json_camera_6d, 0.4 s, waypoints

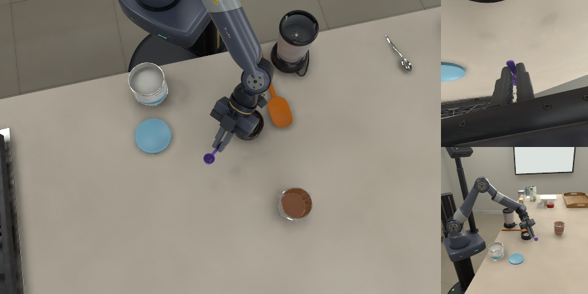R -3 -5 1003, -40 73 56, 80 57 -16, 8. Camera 1943, 0 -27 -96
{"arm": {"position": [-0.003, -0.005, 1.003], "rotation": [0.438, -0.381, 0.815, 0.803, 0.573, -0.163], "gripper": 0.008}}

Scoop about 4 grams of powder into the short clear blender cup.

{"arm": {"position": [-0.063, -0.080, 0.993], "rotation": [0.514, -0.597, 0.616, 0.819, 0.556, -0.145], "gripper": 0.000}}
